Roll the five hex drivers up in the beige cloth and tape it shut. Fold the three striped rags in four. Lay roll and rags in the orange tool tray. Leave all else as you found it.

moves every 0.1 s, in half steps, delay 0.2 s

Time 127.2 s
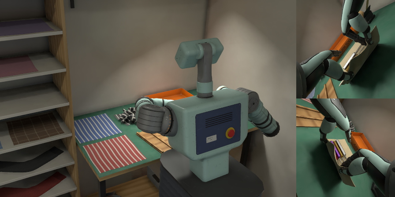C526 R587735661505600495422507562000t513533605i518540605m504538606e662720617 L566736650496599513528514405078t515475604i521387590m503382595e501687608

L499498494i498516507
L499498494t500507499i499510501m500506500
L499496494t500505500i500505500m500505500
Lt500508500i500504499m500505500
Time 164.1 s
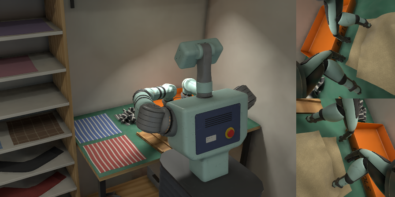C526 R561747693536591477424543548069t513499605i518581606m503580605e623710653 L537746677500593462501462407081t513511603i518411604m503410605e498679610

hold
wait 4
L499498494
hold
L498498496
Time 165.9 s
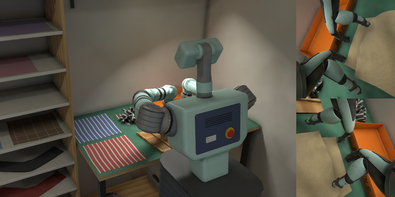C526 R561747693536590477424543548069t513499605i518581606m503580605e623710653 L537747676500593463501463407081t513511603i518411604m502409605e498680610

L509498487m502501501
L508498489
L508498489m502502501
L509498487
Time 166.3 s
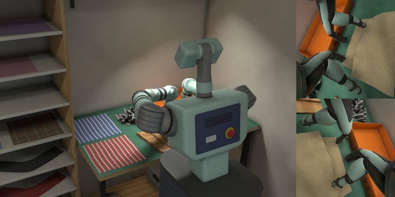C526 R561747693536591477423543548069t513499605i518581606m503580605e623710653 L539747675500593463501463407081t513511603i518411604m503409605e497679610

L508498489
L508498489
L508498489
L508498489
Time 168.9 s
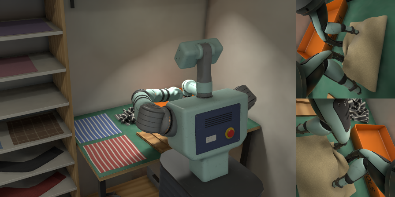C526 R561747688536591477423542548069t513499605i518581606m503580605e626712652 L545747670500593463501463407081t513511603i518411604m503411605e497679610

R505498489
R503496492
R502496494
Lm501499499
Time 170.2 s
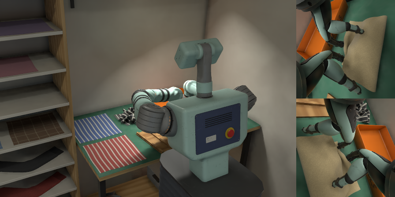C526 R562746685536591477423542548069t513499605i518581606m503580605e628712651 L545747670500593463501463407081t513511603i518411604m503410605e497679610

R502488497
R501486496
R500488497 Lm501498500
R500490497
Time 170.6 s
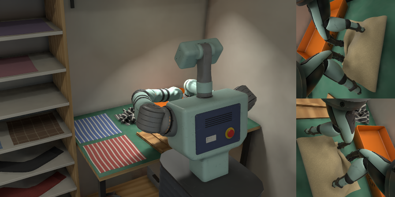C526 R563744685536591477423542548069t513499605i518581606m503580605e629711652 L545747670500593463501463407081t513511603i518411604m503411605e497679610

R500492497
hold
hold
R500496497 L498498499
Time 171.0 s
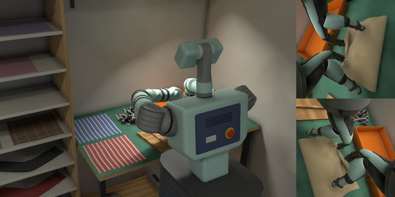C526 R563743685536591477424543548069t513499605i518581606m503580605e629710652 L545747670500593463501463407081t513511603i518411604m504410605e497679610

R501494496 L496498499
L493496503
R500494497 L489496505
R500492497 L488496506
R501490496 L487494508
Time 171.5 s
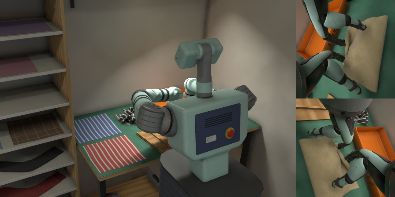C526 R563742684536591477423542548069t513499605i518581606m503580605e629710652 L544747671500593463501463407081t513511603i518411604m504410606e497679610

R502490494 L489494509m499499499
R501492496 L489496512m499501500
R501492496 L491496513
R501492496 L491496513
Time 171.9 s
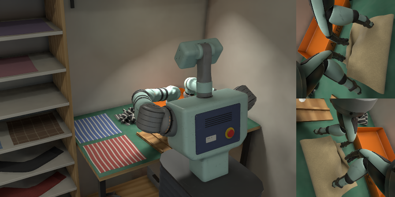C526 R563741684536591477424542548069t513499605i518581606m503580605e629709653 L541747673500593462501462407081t513511603i518411604m504409605e498679610

R501492496 L489496512
R501492496 L490496510
L493496507
R501494498 L497496505
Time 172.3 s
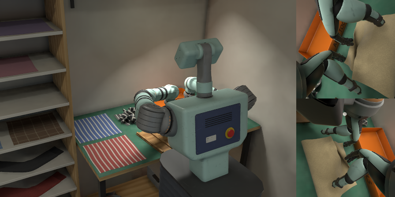C526 R563740684536591477423542548069t513499605i518581606m503580605e630709653 L539747676501593462501462407081t513511603i518411604m503410605e500680610

hold
hold
L498496496
hold
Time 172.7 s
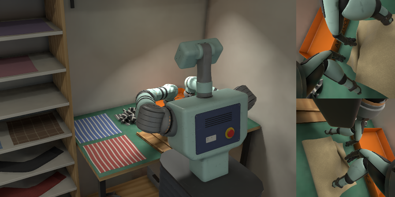C526 R564740684536591477423542548069t513499605i518581606m503580605e630708653 L539747678501593462501462407081t513511603i518411604m503410605e502680610

hold
R498496499 L496492495503502500500t500497501i500505501m500503500
R497496500 L496488492504504501500t500492501i500511501m500509500
R495498504 L494484491507506500500t500489501i500514501m500512500
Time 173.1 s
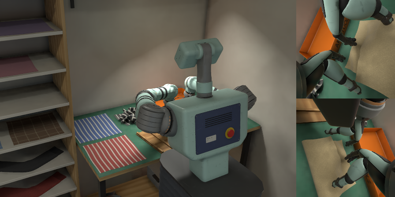C526 R563740684536591477424543548069t513499605i518581606m503580605e630708653 L538746678500593463500463407081t513510603i518413605m503411605e500680610

R494498508 L493478490510510500500t500488500i500512500m500512500
R494496508 L491478489511512498500t500488500i500511500m500512500
R494496508 L493480490511514498500t500488500i500511500m500512500
R494498508 L494486491514518498500t500487500i500511500m500512500
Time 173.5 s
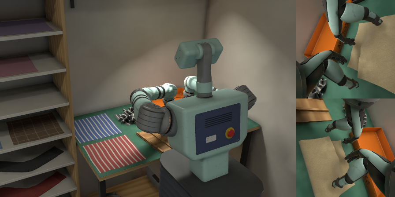C526 R563740686536590477424543548069t513499605i518581606m503580605e628708654 L537743677498595470494470405056t513496604i518429606m503425605e492678609

R494500508 L496492495515520496500t500488500i500512500m500512500
R495500507502498501500 L496496495515520496500t500490500i500513500m500512500
R495500507 L498498496517520497500t500490500i500506500m500512500
R497500508 L497500498515522496500t500491500i500505500m500506500
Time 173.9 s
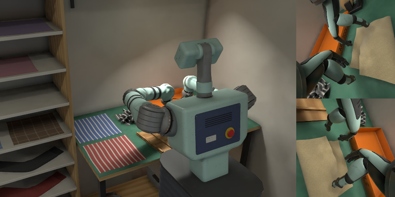C526 R561740688536591477423542548069t513499605i518581606m503580605e627708654 L536741677496598481480481404027t513482605i518444606m504440606e485678607

R497500508 L497500498516522494500t500496500m500504500
R497502508 L497500498516522494500t500496500e475512487
R495502507 L495500497515522493500t500497499i500504499m500503499
R497500505 L497500498516522492500t500498500i500500499m500501500
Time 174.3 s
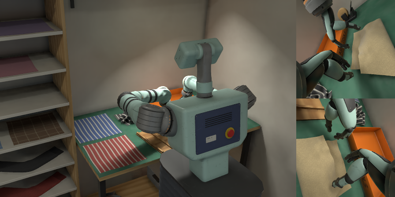C526 R561741690536591477423542548069t513499605i518581606m503580605e625708654 L535742677497600493465492407015t513475605i518448606m504447606e480680605

R497500505 L497500498516520492500
R497500505503500500500 L497502498514520490500i500498500
R498502506 L497504500513522492500
R498504503 L500506503513524492500
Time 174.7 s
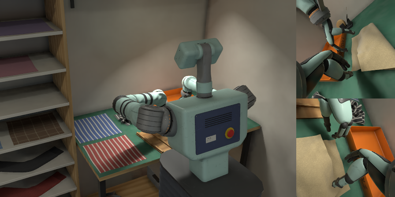C526 R560742692536591478423542548069t513499605i518581606m503580605e624709654 L535743678504600506449507415012t513473605i518449605m504449606e474685601

R500504500 L502510504511524491500
R500504497 L501512506510522490500
R500504497 L501512508511522491500
R500504497 L500512507511520491500
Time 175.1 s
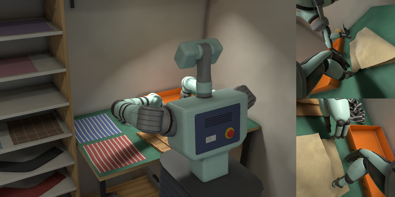C526 R560744693536591478423542548069t513499605i518581606m503580605e623709654 L535745680512598513435518426012t513473605i518448605m504449606e473689599

R500504497 L499512504509516491500
R500502497 L502510501506510495500
R500500497 L501508498504506498500
R500500497 L500504497
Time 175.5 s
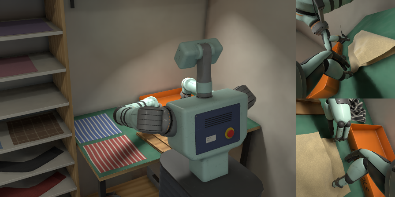C526 R560746693536591478423542548069t513499605i518581606m503580605e623710654 L536749682520597517428526436012t513473605i518448605m504449606e476697597

L500502497
hold
hold
hold
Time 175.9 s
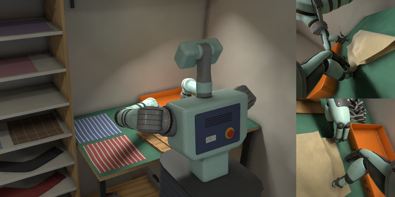C526 R560746693536591478423542548069t513499605i518581606m503580605e623710654 L536750682520596517427526437012t513473605i518448605m504449606e477698597

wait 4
L499498494
L500500493
hold
hold
hold
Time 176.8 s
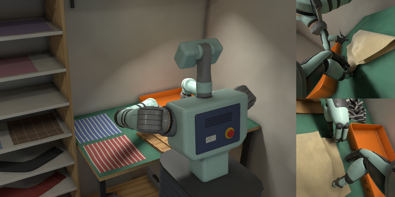C526 R560746693536591478423542548069t513499605i518581606m503580605e623710654 L536750681520596517427526437012t513473605i518448605m504449606e477698597

hold
L501498498
hold
L501498496
L501500496
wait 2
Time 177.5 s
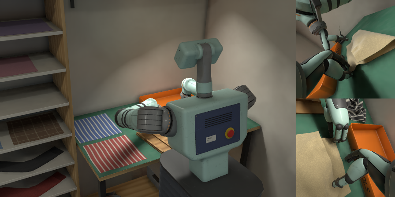C526 R560746693536591478423542548069t513499605i518581606m503580605e623710654 L536751681520596517427526437011t513472605i518448605m504449606e477698597

hold
L503498500t500501500
L507498500
L509500501500500500500
L512500501
L512498501
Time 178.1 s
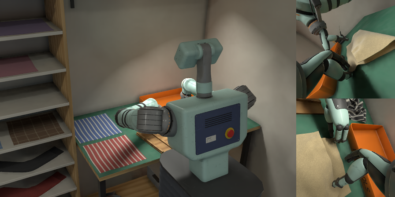C526 R560746693536591478423542548069t513499605i518581606m503580605e623710654 L537751682520597517427526437013t512474605i518448605m504449606e478698598

L510498503t501498499
L510498503t502498499
L512496501
L512496501t501498500
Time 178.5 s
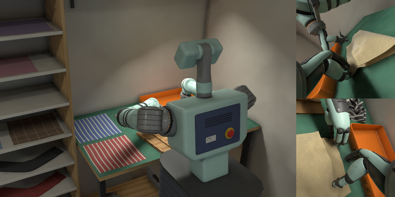C526 R560746693536591478423542548069t513499605i518581606m503580605e623710654 L539751683520597517427526437013t512474604i518448605m504449606e481698599

L509496501t500500501
L509494501
L510496500
L510498500
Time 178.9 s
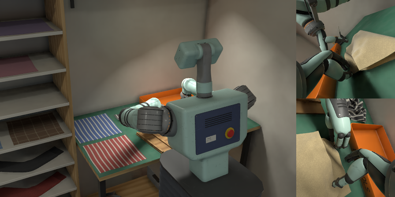C526 R560746693536591478423542548069t513499605i518581606m503580605e623710654 L541751684520597517427526437012t513473604i518448605m504449606e483698600

L509498501
L510500503
L510498503
L508498499t500499499
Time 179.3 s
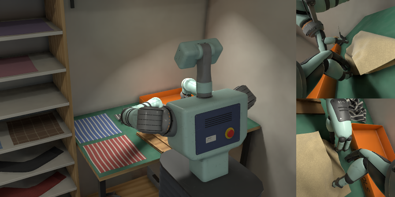C526 R560746693536591478423542548069t513499605i518581606m503580605e623710654 L543751685520597517427526437013t513474605i518448605m504449606e485698600

L504498498
hold
Lt501499500
hold
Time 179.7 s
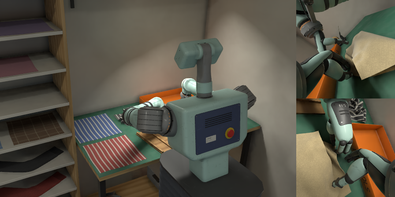C526 R560746693536591478423542548069t513499605i518581606m503580605e623710654 L544751685520597517427526437012t512473604i518448605m504449606e486698601

R501496496
R503496495500504500500e495506497
R506498495500508500500
R509498494500512500500
R513498492499514502500
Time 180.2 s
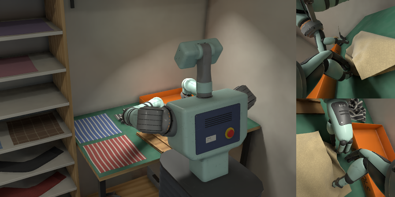C526 R560746693535591477424542551069t513499605i518581606m503580605e623711653 L544751685520597517427526437012t513473604i518448605m504449606e486698601

R511498491500514503500
R510496490502510501500
R511496488500506500500
R509496487
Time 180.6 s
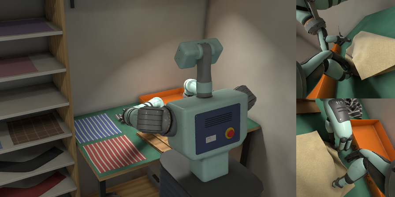C526 R563747691531591474429541558069t513499605i518581606m503580605e627712652 L544751685520597517427526437012t513473604i518448605m504449606e486698601

R508496486
R508496486 Lt499500500
R508496486
R505496486
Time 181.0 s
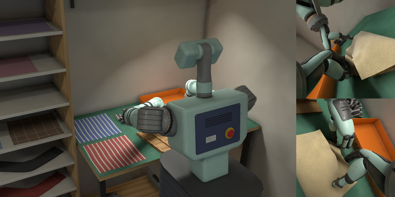C526 R565746689531591474430541558069t513499605i518581606m503580605e630712650 L544751685520597517427526437012t513473604i518448605m504449606e486698601

R505496486
R505496489
R503496492
hold
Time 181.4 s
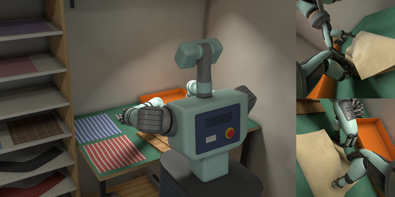C526 R566746686531591474430541558069t513499605i518581606m503580605e632712650 L544751685520597517427526437011t512473604i518448605m504449606e486698601

R501496496 Lt500501500
hold
hold
hold
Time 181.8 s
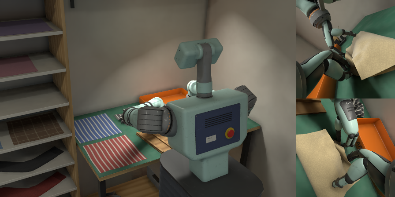C526 R567746686531591474430541558069t513499605i518581606m503580605e632712650 L544751685520597517427526437012t512473604i518448605m504449606e486698601

R498496499500502500500t500504500i500496500m500495500
R496494499 Lt501500501
R496494499502502501500i500496500m500495500
R496496499t500503500i500496500m500495500
R496496499t500503500i500496500m500495500
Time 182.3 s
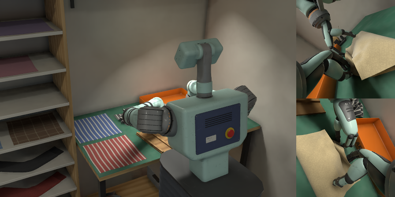C526 R566746686530591473430540559061t513502605i518577606m503576605e632712650 L544751685520597517427526437012t513473605i518448605m504449606e486698601

R496496499502502501500t500503500i500496500m500495500 Lt500501500
R496496499t500503500i500496500m500495500
R497496500t500503500i500496500m500495500
R497496500t500503500i500496500m500495500
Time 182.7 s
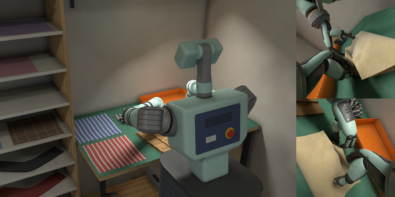C526 R565746687529592474431539560053t513505605i517572605m503570605e631712650 L544751685520597517427526437011t513472605i518448605m504449606e486698601

R496498499502502501500t500503500i500495500m500495500 Lt501501500
R496498499t500504500i500495500m500495500
R496496499502502501500i500495500m500495500 Lt501502500
R496496499t500504500i500495500m500495500
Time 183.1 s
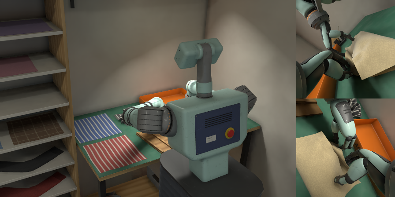C526 R564746687529592474431539561043t513509605i517566606m503563605e631712650 L544751685520597517427526437012t513473605i518448605m504449606e486698601

Rt500504500i500495500m500495500
R496498499502502501500t500504500i500494500m500495500
Rt500505500i500494500m500495500
R496498499t500505500i500494500m500495500
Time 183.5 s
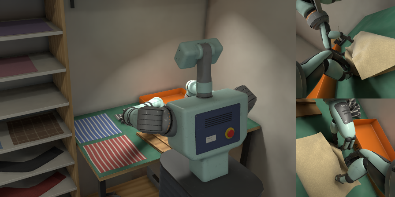C526 R563746688528593474432538562033t513513605i517560606m503557605e630713650 L544751685520597517427526437012t513473604i518448605m504449606e486698601

R496498499500502500500t500506500i500494500m500495500 Lt500501500
R496498499t500506500i500494500m500495500
R496498499503502500500t500506500i500494500m500495500
R496498499t500506500i500494500m500495500
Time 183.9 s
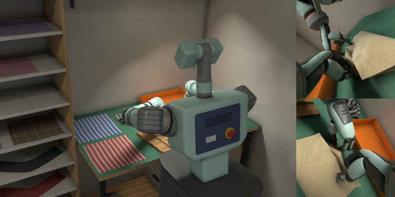C526 R563747688527593474432538563021t513519605i517553606m503552605e630713650 L544751685520597517427526437012t513473604i518448605m504449606e486698601

R496498499502502501500t500506500i500494500m500495500
R496498499t500506500i500493500m500494500
R497500500t500506500i500493499m500494500 Lt500501501
R497500500502502501500t500506499i500493498m500494499
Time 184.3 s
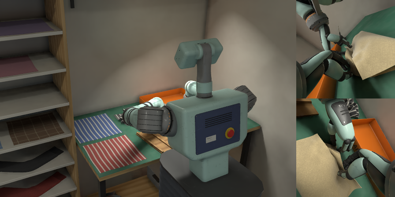C526 R562747688526593475433537565006t513527605i517546606m503545606e629713650 L544751685520597517427526437012t513473604i518448605m504449606e486698601

R496500499t499507499m500495499
Ri500496499
Rt500503500i500499500m500499500 Lt500501500
Rt501512496i499493497m501496498
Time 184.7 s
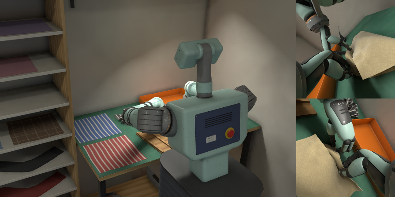C526 R561748689526593475433536565000t513530605i518542605m503540605e629714650 L544751685520597517427526437012t513473605i518448605m504449606e486698601

Rt502523491i498485494m501492496
Rt503529486i497481490m501489494
hold
hold
